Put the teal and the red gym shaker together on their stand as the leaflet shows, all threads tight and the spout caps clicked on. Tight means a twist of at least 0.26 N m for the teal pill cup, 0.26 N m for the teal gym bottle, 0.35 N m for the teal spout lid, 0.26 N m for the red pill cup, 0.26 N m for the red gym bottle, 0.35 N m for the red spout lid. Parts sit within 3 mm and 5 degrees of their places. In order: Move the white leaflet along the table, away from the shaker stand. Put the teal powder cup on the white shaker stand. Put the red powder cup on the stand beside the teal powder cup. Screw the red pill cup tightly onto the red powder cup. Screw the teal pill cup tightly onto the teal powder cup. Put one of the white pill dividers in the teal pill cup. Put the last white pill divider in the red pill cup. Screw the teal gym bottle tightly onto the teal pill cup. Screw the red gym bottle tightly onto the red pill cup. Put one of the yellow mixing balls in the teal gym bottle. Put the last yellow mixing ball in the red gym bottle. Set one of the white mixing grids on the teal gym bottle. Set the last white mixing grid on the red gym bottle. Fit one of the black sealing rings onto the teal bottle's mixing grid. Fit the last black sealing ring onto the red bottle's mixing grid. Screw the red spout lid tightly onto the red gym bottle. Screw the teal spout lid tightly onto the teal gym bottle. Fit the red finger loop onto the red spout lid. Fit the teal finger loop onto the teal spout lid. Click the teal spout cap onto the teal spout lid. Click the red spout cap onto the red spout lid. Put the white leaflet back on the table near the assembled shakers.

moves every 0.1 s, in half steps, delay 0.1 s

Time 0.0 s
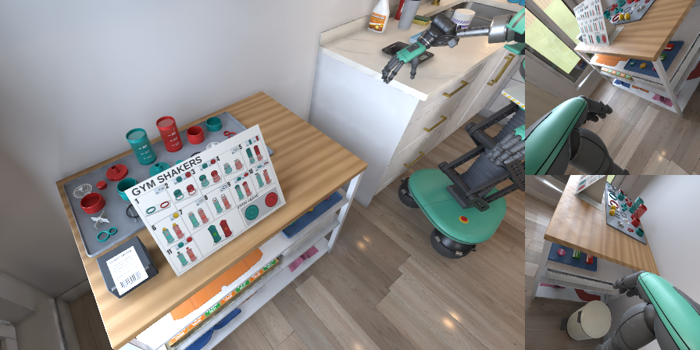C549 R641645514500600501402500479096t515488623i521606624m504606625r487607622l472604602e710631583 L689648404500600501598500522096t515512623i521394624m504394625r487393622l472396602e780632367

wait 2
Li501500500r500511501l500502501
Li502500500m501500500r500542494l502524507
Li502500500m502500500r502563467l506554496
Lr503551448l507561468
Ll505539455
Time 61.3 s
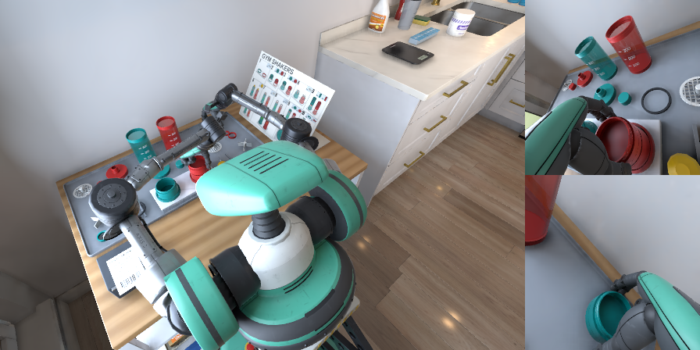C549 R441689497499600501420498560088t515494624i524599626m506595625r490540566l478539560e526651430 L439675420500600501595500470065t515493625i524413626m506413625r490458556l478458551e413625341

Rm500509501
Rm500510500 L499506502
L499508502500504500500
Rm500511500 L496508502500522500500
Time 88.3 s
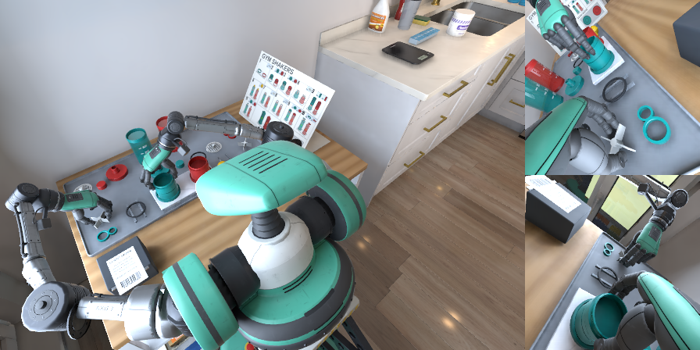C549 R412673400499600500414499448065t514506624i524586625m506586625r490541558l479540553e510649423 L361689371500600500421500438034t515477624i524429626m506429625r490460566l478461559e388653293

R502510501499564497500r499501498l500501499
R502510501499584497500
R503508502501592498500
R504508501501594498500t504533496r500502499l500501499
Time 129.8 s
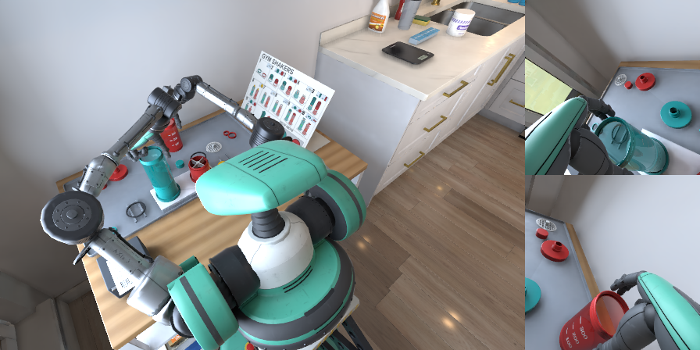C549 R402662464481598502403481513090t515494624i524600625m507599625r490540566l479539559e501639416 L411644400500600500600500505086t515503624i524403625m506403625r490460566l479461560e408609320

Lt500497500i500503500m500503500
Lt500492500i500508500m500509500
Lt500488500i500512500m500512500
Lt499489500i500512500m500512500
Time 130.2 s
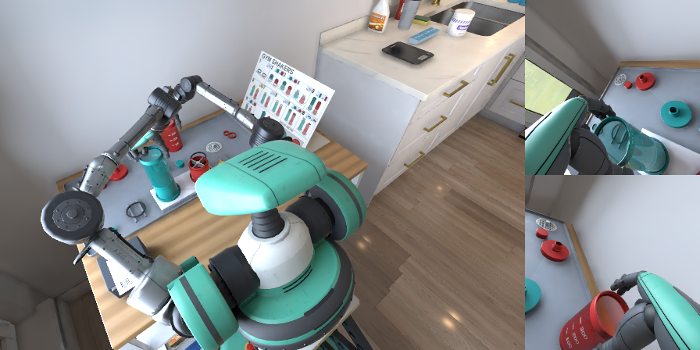C549 R402662464481598502403481513090t515494624i524600625m507599625r490540566l479539559e501639416 L411644400500600500600500505075t516498625i524409625m506409625r490460566l479461560e408609321

Lt499500500i499500500m501500500
L501502498t500489500i499502500m500504499r500500499l500500499
L501508498t501475498i499508500m500509498r500500497l501500497
L500512500t502467496i499514499m500515497
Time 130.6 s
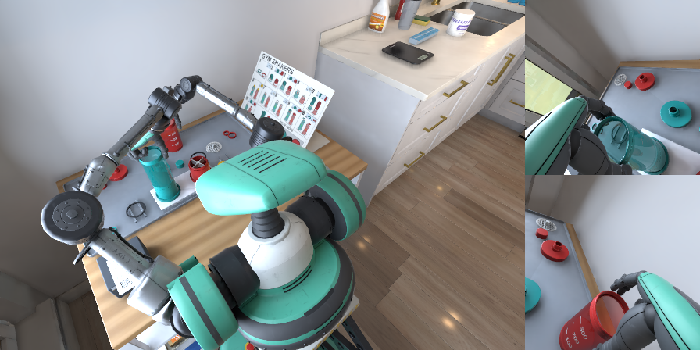C549 R402662464481598502403481513090t515494624i524600625m507599625r490540566l479539559e501639416 L412644400500600500600500505067t515494625i524413625m506412625r490460565l478461559e408609321

L500514500t502470496i499515499m500515498r500500497l501499497
L498516499498500499500t502467495i499518499m500519498r500500497l501499497
L498518499
L498520499t501467495r500500497l500500498
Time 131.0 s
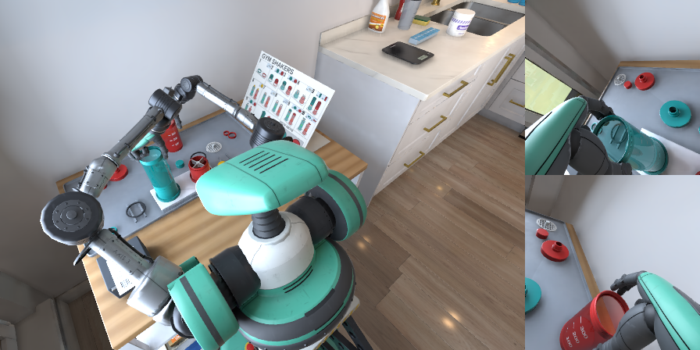C549 R403662464481598503403481513090t515494624i524600625m507599625r490540566l479539559e501639416 L412645400499600501600500505065t516493624i524414625m506413625r490460562l479460556e408609320

Lr500500497l500500498
L499526502
L499528502497502498500m499517498r500499497l500499498
L500526500497518498500
L499524502497538498500
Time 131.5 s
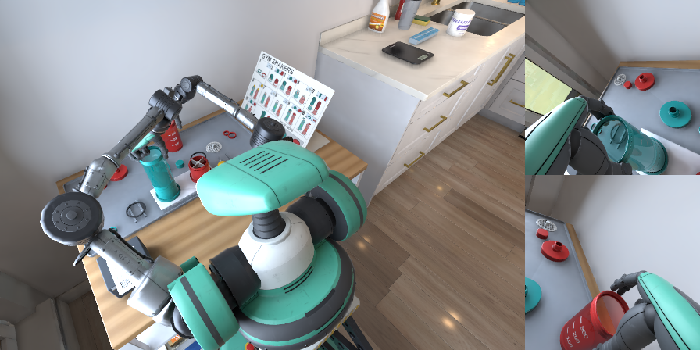C549 R403662464481598503403481513090t515494624i524600625m507599625r490540566l479539559e501639416 L412645400499600501600501505065t516493625i524414625m506413625r490460558l479460553e408609320

L497522501498562499500r499499499l500499499
L500520500498580499500
L498520499498588499500
L498520499498590499500
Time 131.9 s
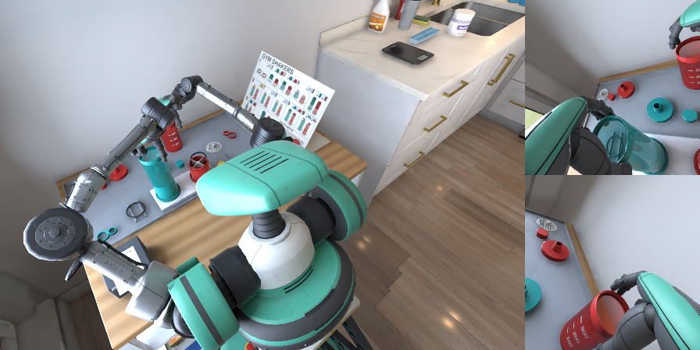C549 R403662464481598503403481513090t515494624i524600625m507599625r490540566l479539559e501640416 L412645400499600501593501464065t516493624i524414625m506413625r490458556l478458551e402613312

L499520497498590499500
L498522499498590499500
L498522499500590500500
L498522499500588500500
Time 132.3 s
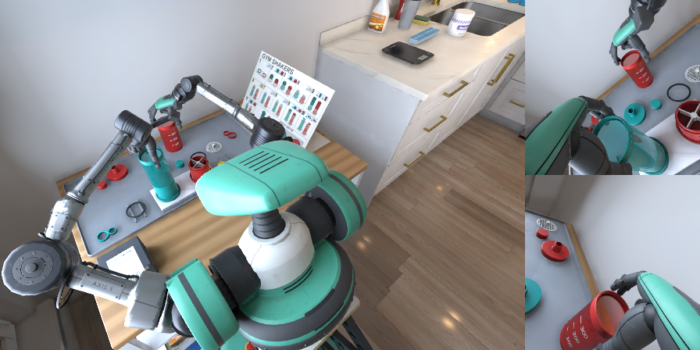C549 R403662464481598503403481513090t515494624i524600625m507599625r490540566l479539559e501640416 L412645400500600500558500418065t516493624i524414625m506413625r490458556l478458551e394622301

L497522498498588499500
L496522499498588499500
L496522499498580499500
L498524499498570499500
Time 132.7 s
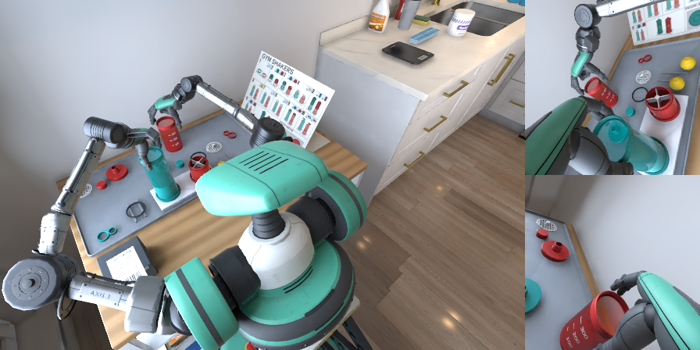C549 R403662464481598503403481513090t515494624i524600625m507599625r490540566l479539559e501639416 L413645399500600500488500401065t519493625i523414625m505414625r490458556l478458551e391631299

L498524499498560499500
L497524501497548501500
L496524499497528501500
hold
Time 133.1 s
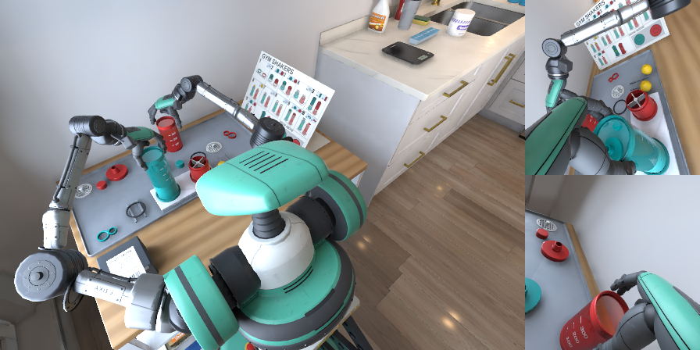C549 R403662464481598503403481513090t515494624i524600625m507599625r490540566l479539559e501639416 L413645399500600501448501415065t522493625i523414625m504414625r490458556l478458551e391634304

L497522498497506501500
hold
L497524501
hold
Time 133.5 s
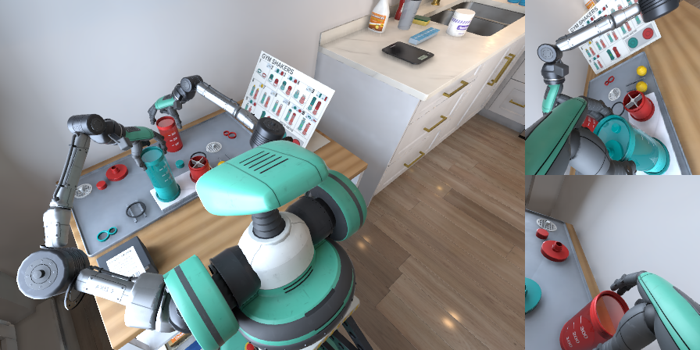C549 R403662464481598503403481513090t515494624i524600625m507599625r490540566l479539559e501639416 L413645399500600501445501417064t522493625i523414625m504414625r490458556l478458551e391635305

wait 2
L496524499497504501500
L496524499497514501500
L496524499497522501500
L497524501497524501500
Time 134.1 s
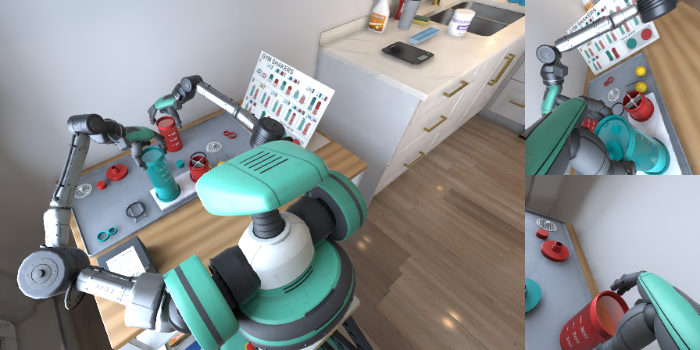C549 R403662464481598503403481513090t515494624i524600625m507599625r490540566l479539559e501639416 L413645399500600501442501419064t522493624i523414625m504414625r490458556l478458551e391635306

L498524499497522501500t494467495r500499499
hold
L498522499497508501500
hold
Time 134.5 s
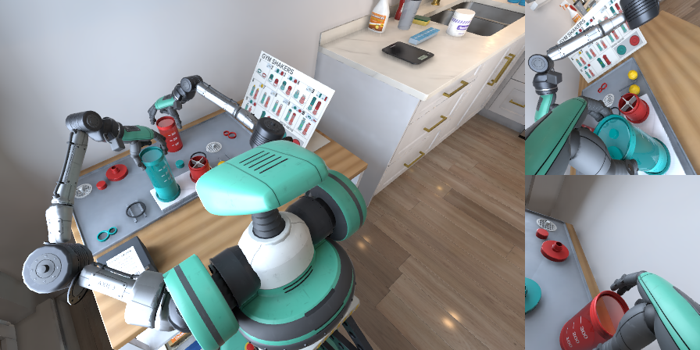C549 R403662464481598503403481513090t515494624i524600625m507599625r490540566l479539559e501639416 L413645399500600501433501425064t526493624i522413625m504415625r490458556l478458551e391636308

L497524498
hold
hold
Rt500503500i500497500m500497500 L498516499t496475497i500513499m502512498
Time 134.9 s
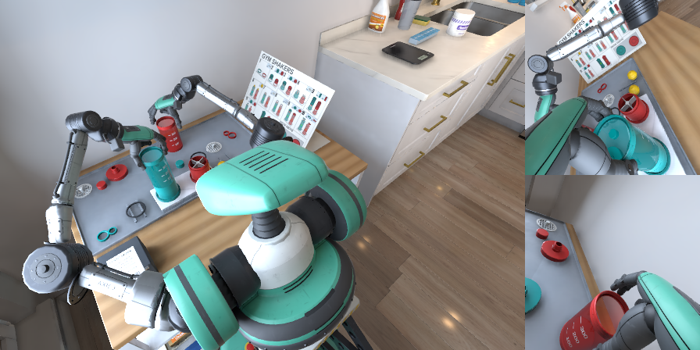C549 R403662464481598503403481513090t515494624i524600625m507599625r490540566l479539559e501639416 L413645399500600502433501426064t525493624i522413625m504415625r490457556l478458551e391636308

Rt500509500i500491500m500491500 L498508499t498491500i500504500m501504500
Rt500512500i500488500m500488500 L498504499t500501500i500499500m500499500
Rt500511500i500488500m500488500 L498500499497504501500t500501500i500499500
Rt500511500i500489500m500489500 Lt499502500i500499500m500499500
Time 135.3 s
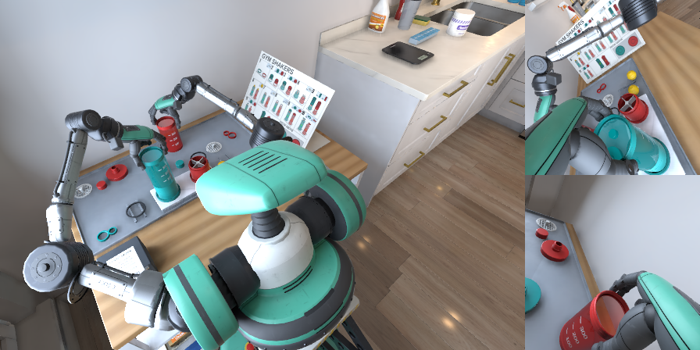C549 R402662464481598502403481513078t515500625i524593625m507594625r490540566l479539559e501640416 L412645399500600501432501426066t526493624i522412625m504414625r490457556l478458551e391636309

Rt500510500i500496500m499496499r500500499l500500499 L501500498t499502500i500498500m500498500
Rt501524499i499492500m499492499r500500497l500500498 Lt498506500i500495500m500495500r500501501l500501501
Rt502535496i499487500m499488498l501500497 Lt494509500i501491500m501489500r500503503
Rt502533496m500486498r500500497 L500500500t492507500i501493500m502492500r500502506l501502505
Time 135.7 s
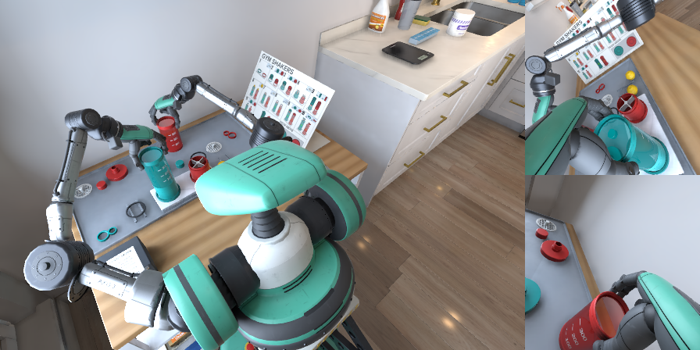C549 R402662464481598503403481513068t515504624i524587625m506588625r490540565l479539559e501639416 L412645399500600500431500427071t525496624i522410625m504412625r490457556l478458551e391635309

Rt502534495i499483499m500483497r500500497l501501497 Lt493503500i501497500r500501504l501501504
Rt502533495 Lt495500500m501500500r500500503
Rr500500497l500500498 L500498500r500499504l500500502
Rr500501497l500500498 L500488500
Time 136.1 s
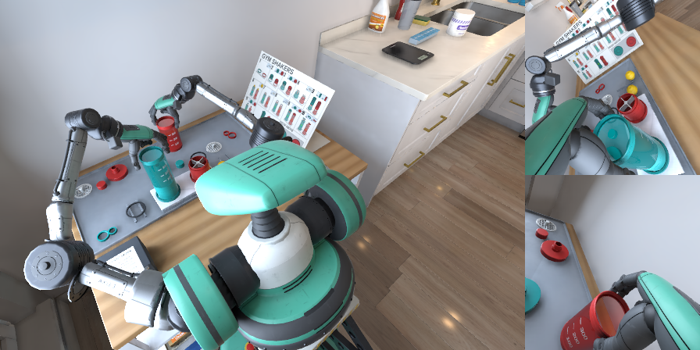C549 R402662464481598503403481513066t515506625i524587625m506588625r490540561l479540555e501639416 L412645399500600500431500427086t517504624i523403625m506403625r490460561l479460555e391635309

L500474500r500499503l500500502
L501462498r500500502l500500502
Ri498483499r500501498l500501498 L501456498
L500464500r500501501l500500502
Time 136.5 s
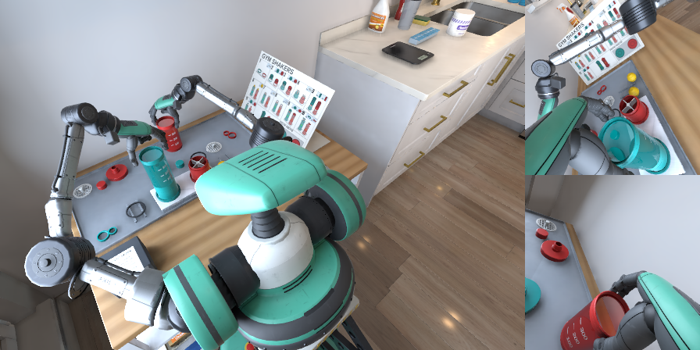C549 R402662464481598503403481513066t515506625i524587625m506588625r490541558l479540553e501639416 L412640399500600500431500427086t516504624i523403625m506403625r490459565l478460558e392633311

R500500500 L500476500
R500492500r499501499l500501499 L500488500
R500480500 L500496500
R500468500
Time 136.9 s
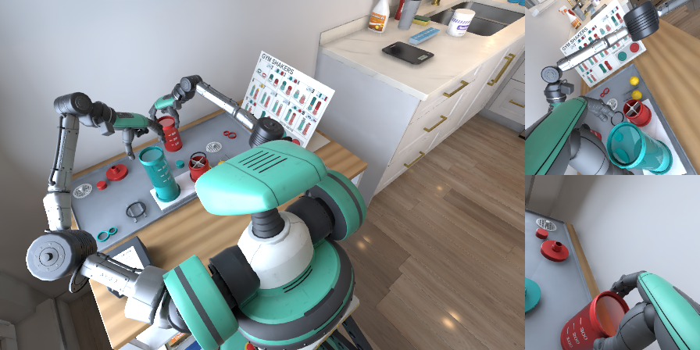C549 R402662465481598502403481513066t515506625i524587625m506588625r490542556l478541551e501639415 L412634399500600500431500427086t516504624i523403625m506403625r490460566l478460559e394630313

R502466497e469468463 Ll501501500
R503478495e483482479
Re496496492
hold
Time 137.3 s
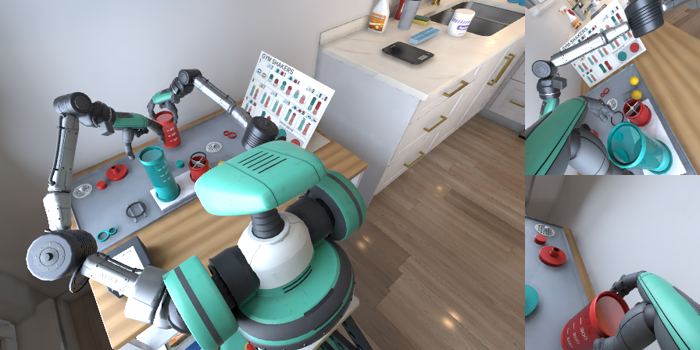C549 R402656464481598502403481512066t515506625i524587625m506588625r490542556l478542551e496634409 L412634399500600500431500427086t516504624i523403625m506403625r490460566l479461560e394631313

hold
hold
hold
hold
R504488493e532512535 L493498493500498500500
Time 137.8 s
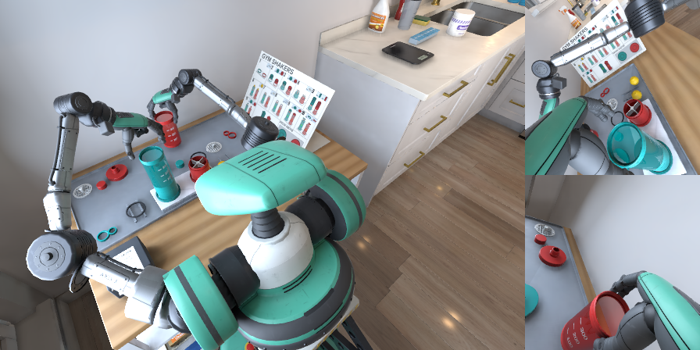C549 R403656464481598502403481512066t515506625i524587625m506588625r490542556l478542551e496633409 L412634399500600500431500427086t516504624i523403625m506403625r490460566l479461559e394631313

R512478486 L484494487500492500500
R526466472 L471488478500480500500e492494468
R535446458 L459484471500468500500
R546432444 L448480459500458500500
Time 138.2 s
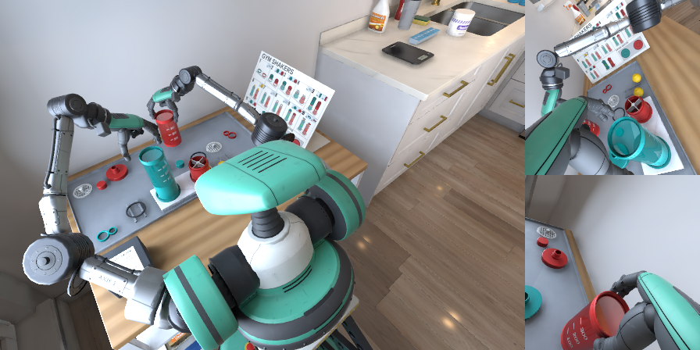C549 R405651461481598503403481513066t515506625i524587625m506588625r490542556l478542551e505635418 L408633397500600499437499422086t516504624i523403625m506403625r490460566l479461559e393630309

R552430436 L440482456500452500500
R553430434498492499500 L436480455500450500500
R553438434498482499500 L438478456500450500500e499494447
R547450443498466499500 L445480459500456500500e501494455
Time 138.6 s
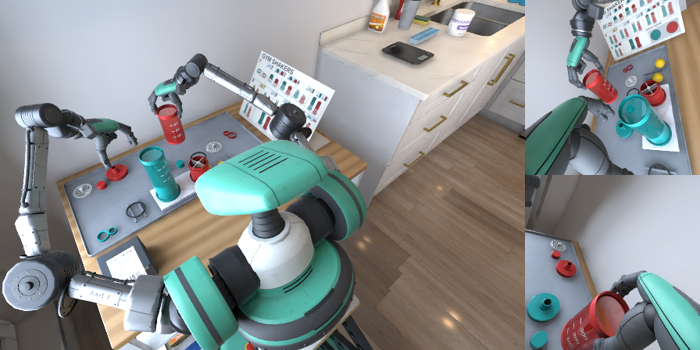C549 R415637448481598503402481511066t515506625i524587625m506588625r490542556l478542551e519633425 L396629388500600500467500406086t516504624i523403625m506403625r490460566l479461559e391630298

R540462454498450499500 L455484466500464500500e501494469
R534470463498442499500 L465488477500476500500
R533480462498438499500 L477494485499488502500
R531486463498438499500 L489496491
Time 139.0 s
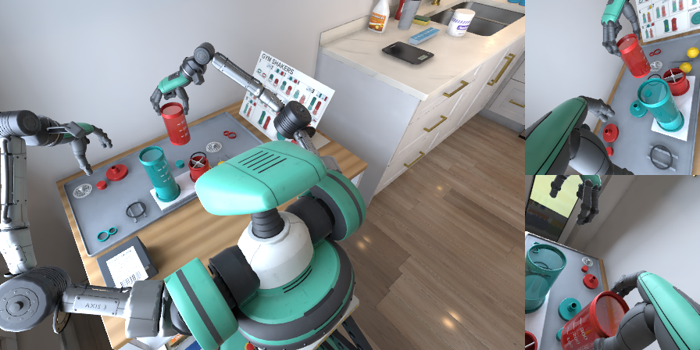C549 R424628437481598497404481479066t515506625i524587625m506588625r490542556l478542551e522632426 L385626381501600500494500400086t516504624i523403625m506403625r490460566l479461559e391629290

R529490464498438499500 L498496496500498500500
R528496465498438499500
R528502465498438499500
R525508469498440499500 L500500500
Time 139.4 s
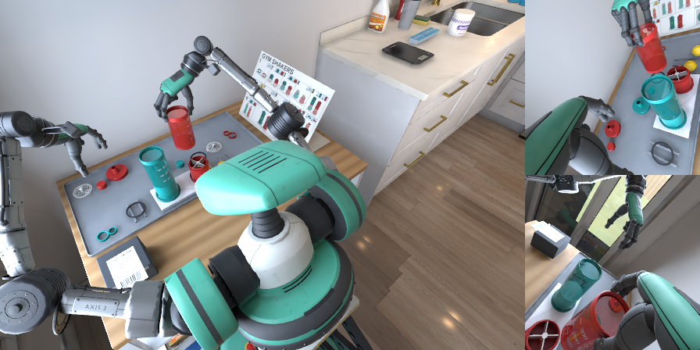C549 R431627429485598489423482439066t515506625i524587625m506588625r490542556l478542551e515631423 L384625379500600500496500400086t516504624i523403625m506403625r490460566l479461559e391629290

R523514472498440499500
R519518474498444499500
R517520478498454499500e477486477
R515520481500468500500e493498496
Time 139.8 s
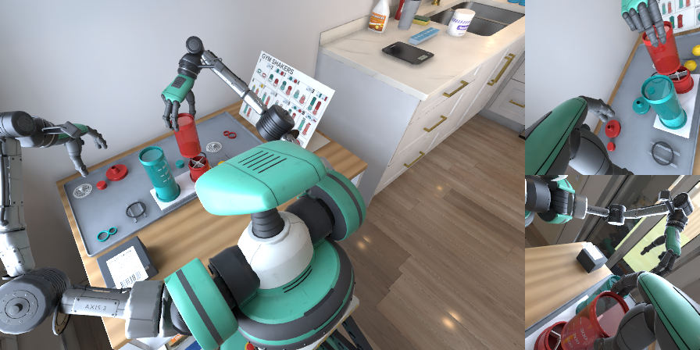C549 R436630423492598484456481412066t515506625i524587625m506588625r490542556l478542551e507629417 L384625379500600500496500400086t516504624i523403625m506403625r490460566l479461559e391629290

R513516487500480500500e502508504
R508510491
hold
hold
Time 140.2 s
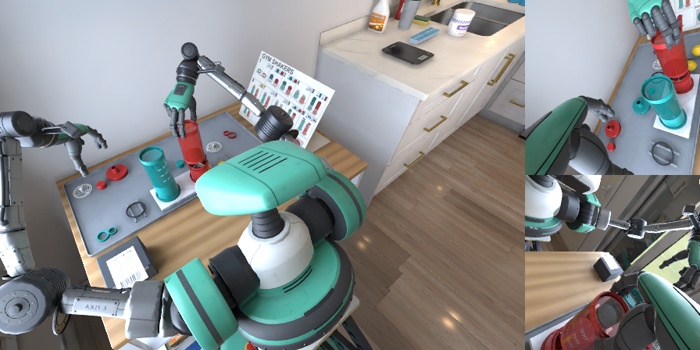C549 R438633420494598483471482406066t515506625i524587625m506588625r490542556l478542551e507630417 L384625379500600500496500400086t516504624i523403625m506403625r490460566l479461559e391629290

hold
hold
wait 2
R502500501
R505508503
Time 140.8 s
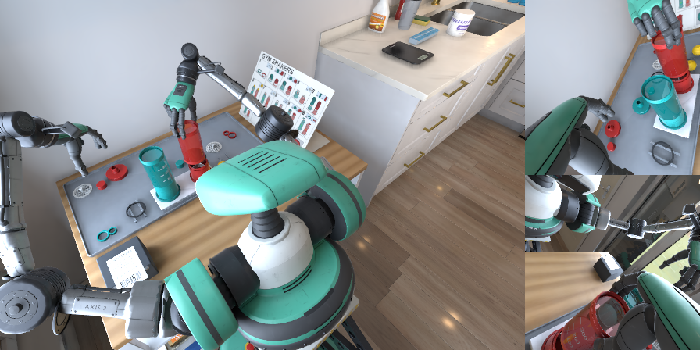C549 R438633420495598482471482406066t515506625i524587625m506588625r490542556l478542551e507630418 L384625379500600500496500400086t516504624i523403625m506403625r490460566l479461559e391629290

R505516503e513508513
R504524505e516508515
R502526504e514512514
R502526501e513518513
